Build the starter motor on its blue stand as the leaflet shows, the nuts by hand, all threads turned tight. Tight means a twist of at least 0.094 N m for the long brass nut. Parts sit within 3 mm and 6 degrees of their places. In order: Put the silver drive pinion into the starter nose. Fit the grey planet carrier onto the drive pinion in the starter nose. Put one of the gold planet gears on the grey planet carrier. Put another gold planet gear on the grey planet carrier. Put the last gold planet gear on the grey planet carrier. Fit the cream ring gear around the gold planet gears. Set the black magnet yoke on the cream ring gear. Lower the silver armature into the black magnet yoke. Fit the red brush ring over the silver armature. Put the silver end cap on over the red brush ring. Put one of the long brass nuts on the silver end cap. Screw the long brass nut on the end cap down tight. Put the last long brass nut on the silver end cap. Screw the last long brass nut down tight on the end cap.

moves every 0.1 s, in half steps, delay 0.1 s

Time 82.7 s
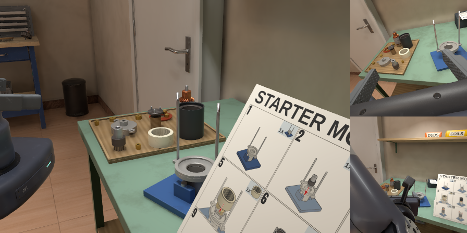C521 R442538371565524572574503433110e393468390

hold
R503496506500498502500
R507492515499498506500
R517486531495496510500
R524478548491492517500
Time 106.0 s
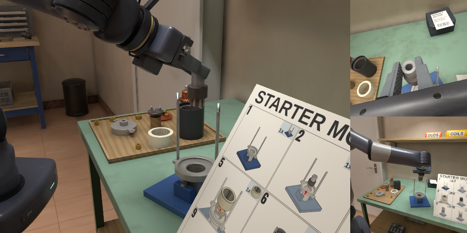C521 R513536391570554548557500418023e405481408

R498556498
R498558500
R500552500
R500536500
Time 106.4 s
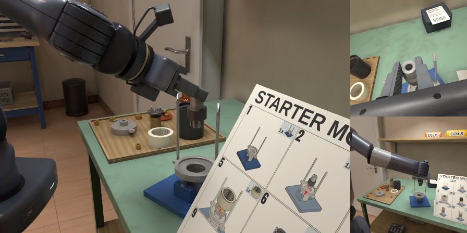C521 R513547391572552546554500416023e407482407

R498520500
R498508498
hold
R498498500
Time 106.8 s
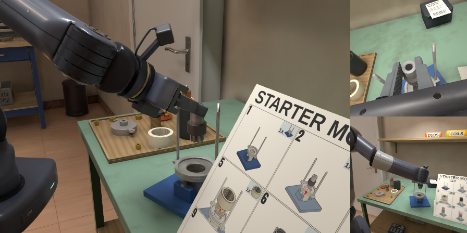C521 R513552391572552546554500416023e409483405

R498498500502500498500
hold
R498498500
hold
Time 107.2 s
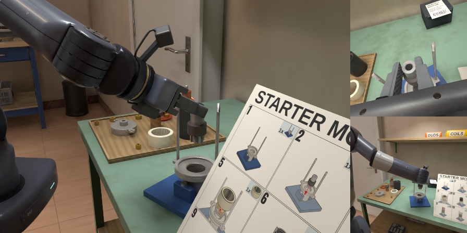C521 R513553391573551546554501416023e409483405

hold
hold
R500498502
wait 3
R498504500
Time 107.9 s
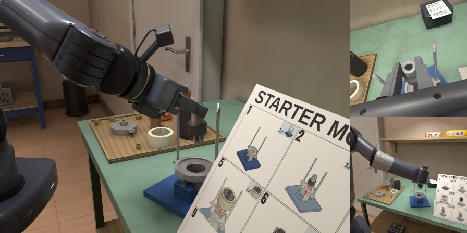C521 R513553391573551546554501416023e409483405

R498512500498500502500
R498528500
R498542500498500502500
R498552500
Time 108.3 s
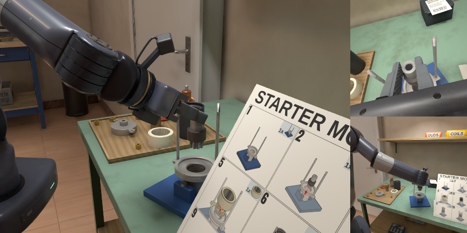C521 R513557391572552546554500416023e410483404

R498554500
R498542500
R498528500
R498510500
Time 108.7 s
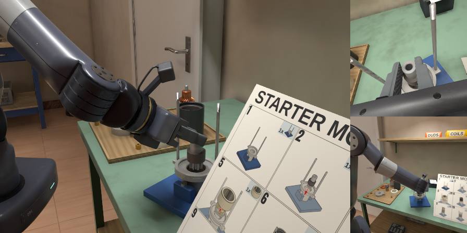C521 R513568391572553546554500416023e416485401

hold
hold
R500500500500502500500
R500502500
R498506500
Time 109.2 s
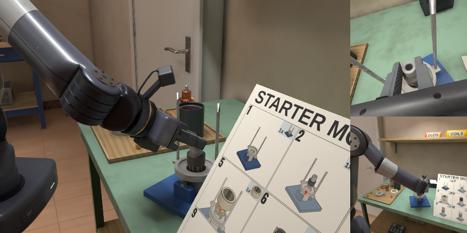C521 R513569391572553545553500415023e416485401

R498508498
R498510498
R498510500
R498510500
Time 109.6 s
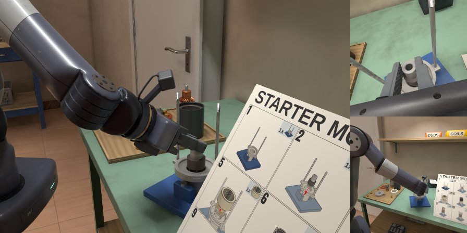C521 R513571391572553545553500415023e417486400

R498508500
R498508500
R498510500
R498510500
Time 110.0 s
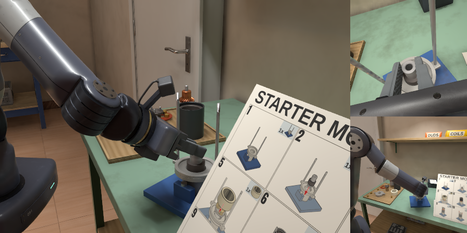C521 R513573391572553545553500415023e418486399

R498510500
R500508500
R500508500
R498510500
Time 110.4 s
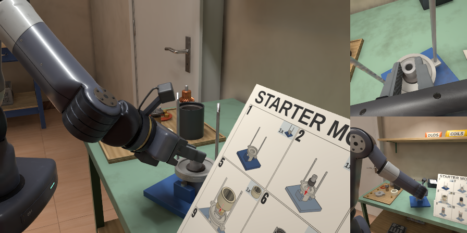C521 R513576391572553545553500415023e420487398

R498510500
R498510500
R498510500
R498508500
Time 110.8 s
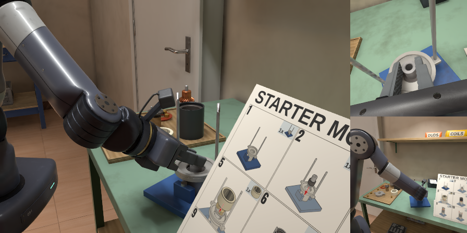C521 R513578391572553545553500415023e421488397

R498508498
hold
R498498500
hold
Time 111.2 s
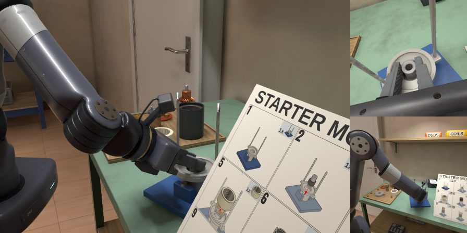C521 R513580391572553545553500415023e422489397

hold
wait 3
R500498500500500500510
hold
hold
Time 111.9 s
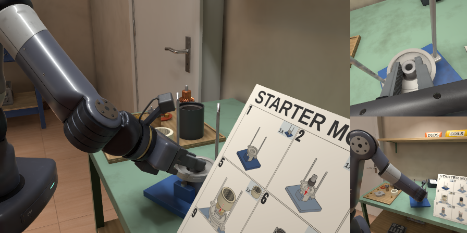C521 R513580391572553545553500415024e422488397

R498500500
hold
R494496497
R487492493
R477486486
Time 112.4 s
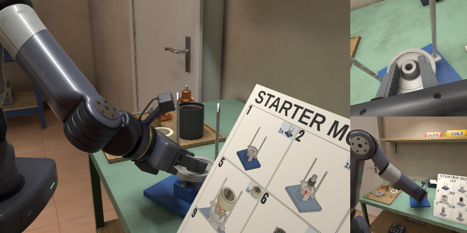C521 R512580391572553545553500415033e421488397

R466478479
R460474475
R458474476
R466480481
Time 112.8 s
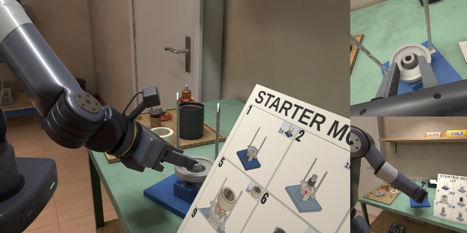C521 R505575386572553545553500415033e414486398

R477486486
R489492493
R496496498
hold
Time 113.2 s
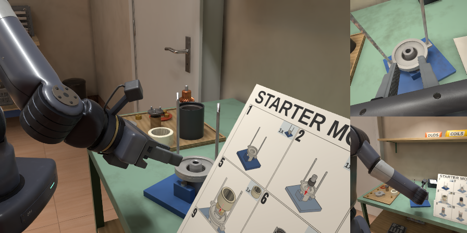C521 R501572384572553545553500415033e412485398

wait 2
R492494495
R483488491
R473480488
R465478493500500502500
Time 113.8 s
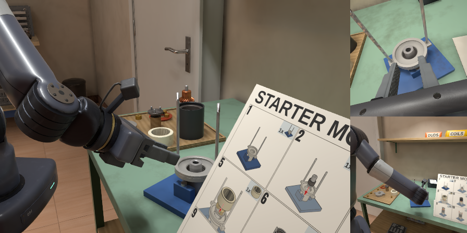C521 R498571382572553545553500415033e409484399

R463480511499498506500
R467484537499496510505
R475494564497496514500
R483504586497496516508
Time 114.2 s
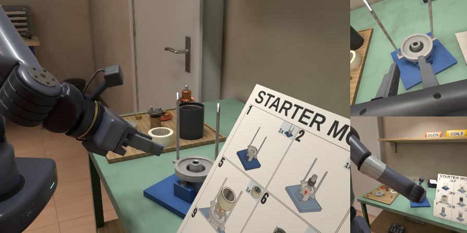C521 R491567387568557546554502416037e402481407

R488508597495494516500
R489508601495494516504
R489508599493494515500
R487508600493492513503
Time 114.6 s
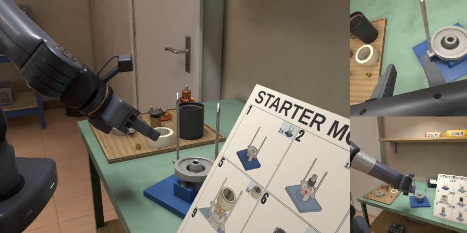C521 R488569408559567546557506418045e395479416

R489508601493492513500
R489508601493494511503
R489508599493494509500
R488508597493494509504
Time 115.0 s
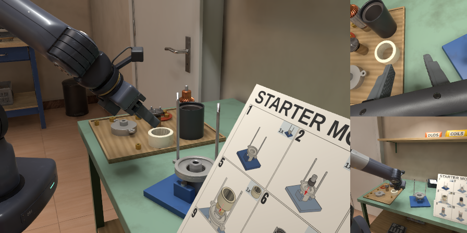C521 R486570427551574544560506420051e390479419

R491508599491494507500
R492506597490494505503
R492506597492496503500
R492506597494498503500
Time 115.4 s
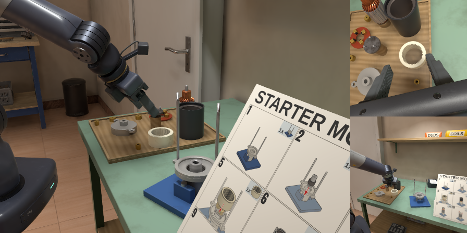C521 R484572449546579541563503422058e388479420

R491506587494498501500
R494504573494498501504
R497502552
R497502532500500500500
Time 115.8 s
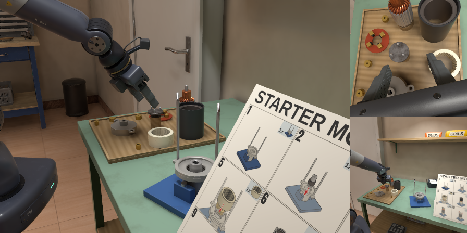C521 R482574469545582537564499423062e392479421

R497500514
hold
hold
hold
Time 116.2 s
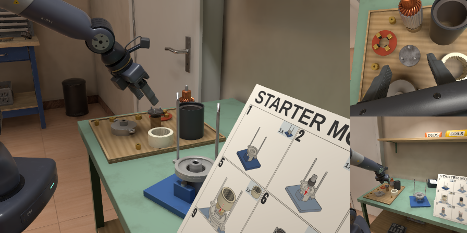C521 R482574472545581537564499423062e392479422

hold
hold
R502500496
hold
hold
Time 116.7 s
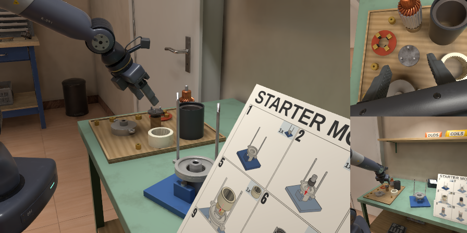C521 R482574472545581537564500423062e392479422

hold
R502506502
R508516505
R515526511
R519532516500500500495
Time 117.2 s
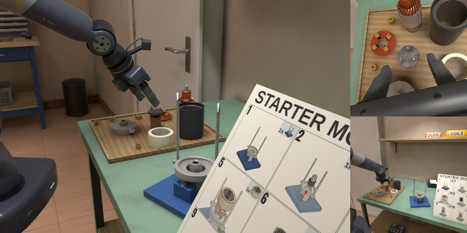C521 R484576473545581537564500423062e396479423

R519534516
R515530513500500500495
R509518507
R504510504
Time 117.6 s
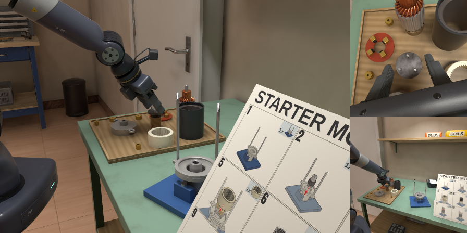C521 R487583476544582537564500423055e404481427

hold
R500500500
R500498498500500500460
R500498498500500500460
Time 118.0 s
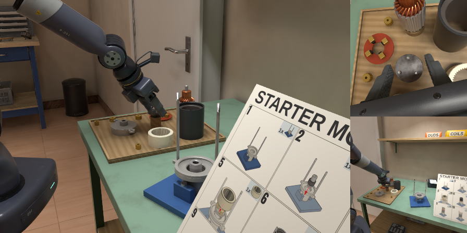C521 R488584477545582537564500423055e405481428

R500498498500500500460
R500498498500500500490
R500498498500500500490
R500498498500500500490
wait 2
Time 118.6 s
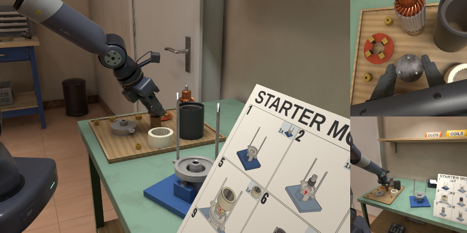C521 R488584477544582537564500423045e405481428

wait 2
R500490498
R500480498
R500462498
R498448498
R498438498
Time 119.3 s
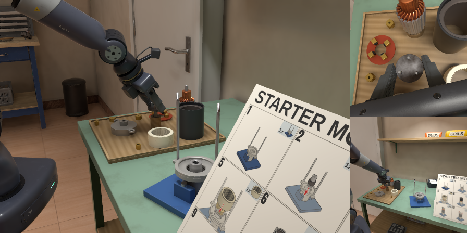C521 R488580477544582537564500423045e402480426

R500430496
R503426486500498500500
R506422471500494500500
R512424455500490500500
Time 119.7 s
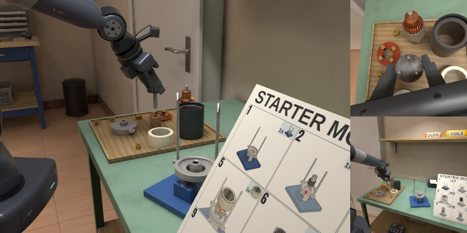C521 R488565476544582537565500424045e394479422

R517424442500486500500
R518426430500484500500
R520432424500484500500
R523444416500486498500
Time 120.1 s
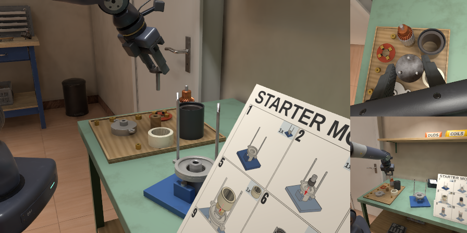C521 R491549464540582541572500430045e389479420

R524462410500488498500
R528478401500490500500
R529492399500492500500
R531500397498492500500
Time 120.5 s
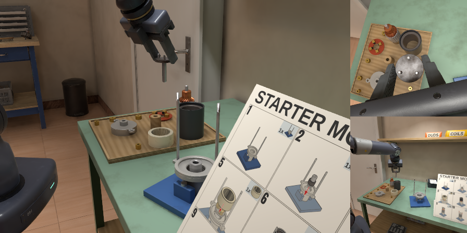C521 R497540442536582545579499438045e395479419

R529502395498492500500
R529500393500490500500
R529500395500490500500
R529500397500490500500
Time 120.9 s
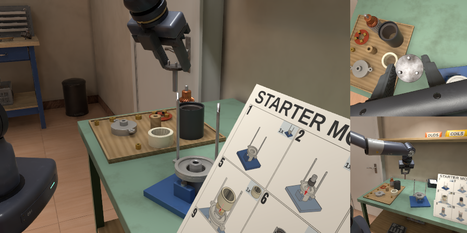C521 R503540422533582547582499443045e404480415

R527500399500488500500
R526508405498488500500
R521520418498488500500
R515536442500492500500
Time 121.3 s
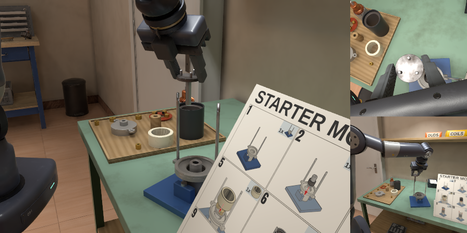C521 R510540400528582549587500451045e417485406

R509548465500496500500
R503558484
R500564496
R498560500
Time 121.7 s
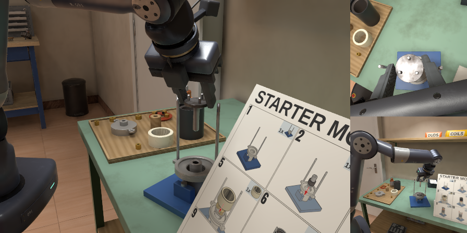C521 R512551391526582551589500455045e424488400

R498550500500498500500
R498536500
R498522500
R498508500
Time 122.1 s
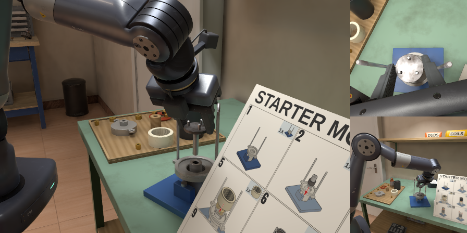C521 R512563391526582551589500455045e426490399

hold
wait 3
R498498502
hold
R498498502
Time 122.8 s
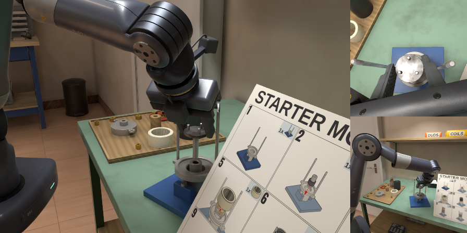C521 R512563391526582551589500455045e426490399

hold
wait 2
R498500500500502498500
R498504500
R498506500
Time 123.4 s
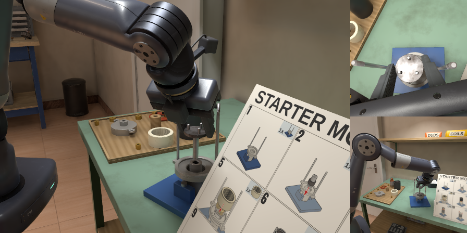C521 R512564392527582550589499455045e426490399

R498508500
R498510500
R498510500
R498510498
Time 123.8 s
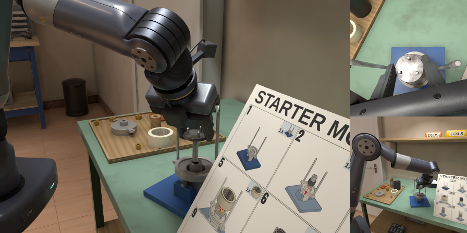C521 R512566392527582550589499455045e426490399

R498510498
R498510500
R498510500
R498510500
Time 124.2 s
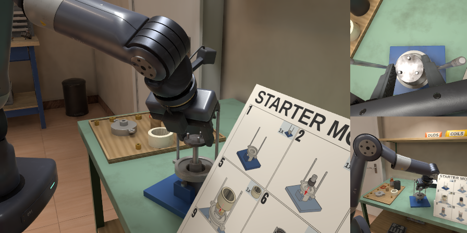C521 R512568392527582550589499454045e427490399

R498510500
R498508500
R498508500
R498510500
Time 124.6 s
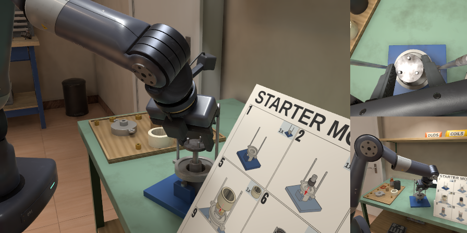C521 R512571392527582550589499455045e428491398

R498510500
R498510500
R498510500
R498510500
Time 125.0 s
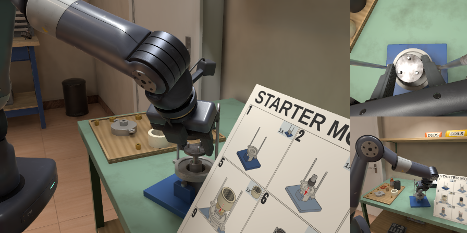C521 R512573392527582550589499454045e428491398

R498510500
R498510500
R498510498
R498510498
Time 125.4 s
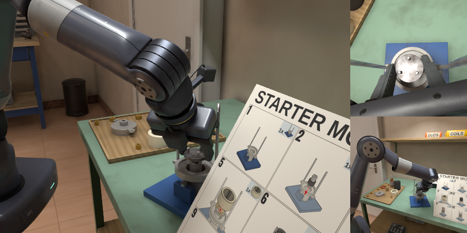C521 R512576392527582550589499455045e429492398

R498510500
R498508500
R498508500
hold
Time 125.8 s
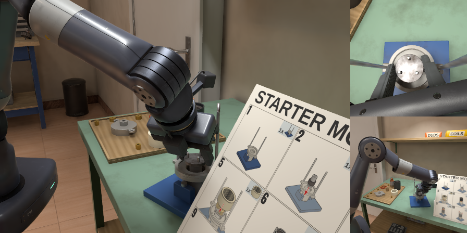C521 R512578392527582550589499455045e430492397

hold
R498502500500500500510
R498502500500500500506
hold
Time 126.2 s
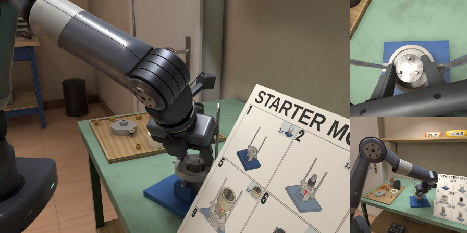C521 R512579392527582551589499455047e430493397

hold
hold
R498494496
R495486492
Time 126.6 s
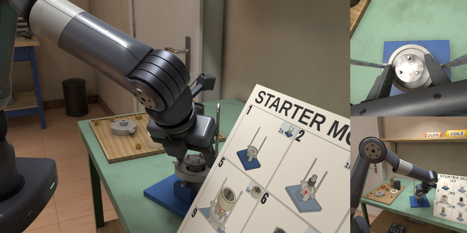C521 R512579391527582551589499455051e430493397

R493476487
R488468481
R488464479
R488466479
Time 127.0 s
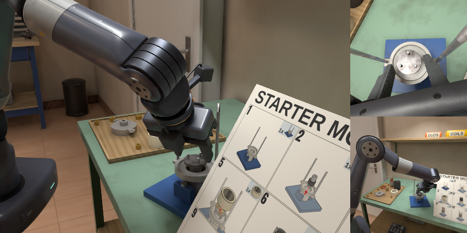C521 R510573388527582550589499455051e428491396

R491476485
R493484491
hold
R498496498
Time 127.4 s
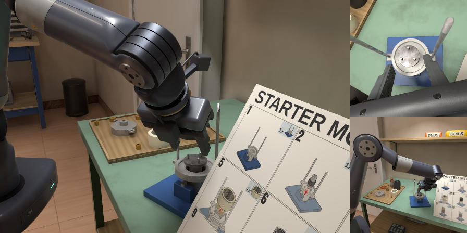C521 R509569385527582550589499454051e426491396

hold
hold
R495490494
R491478487
R486458477
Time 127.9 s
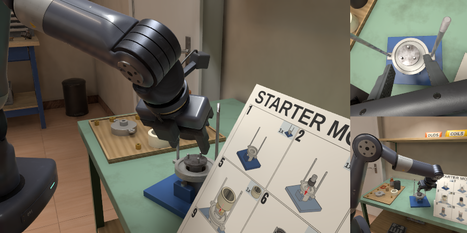C521 R508567384527582550589499454051e425490396

R481444468
R475434464
R472434472
R468442501
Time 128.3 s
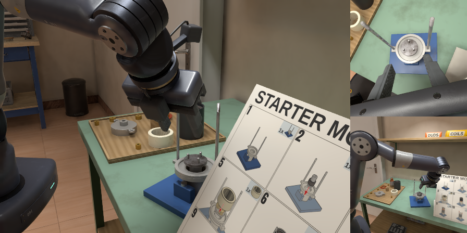C521 R503553377527582550589499454051e421489396

R465456531500498500497
R459472564498496500500
R457482586498496500500
R456486598500494500500
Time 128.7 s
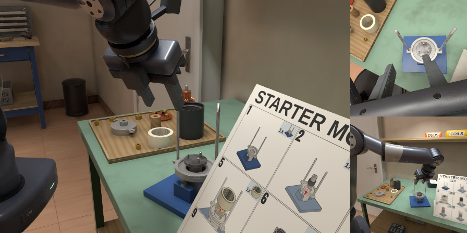C521 R495547389526583550590498456048e411483405

R456488600500492500500
R457488602500490500500
R456488600502490500497
R454490600502488500500
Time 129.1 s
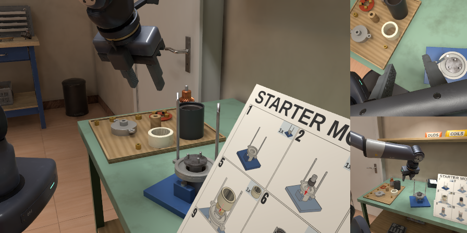C521 R486544411523582552593498462045e398480415

R454492598502486500500
R456504596502486500500
R460520592502486500497
R461538586502486500500
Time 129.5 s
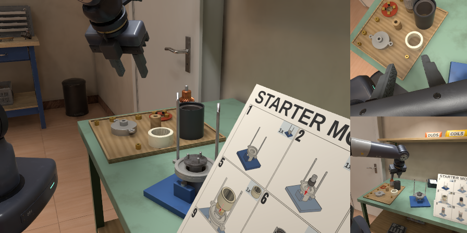C521 R477545430519582554595498470042e389479419

R463552584502486500500
R465558581504486500500
R465562581504486500500
R463564580504486500500
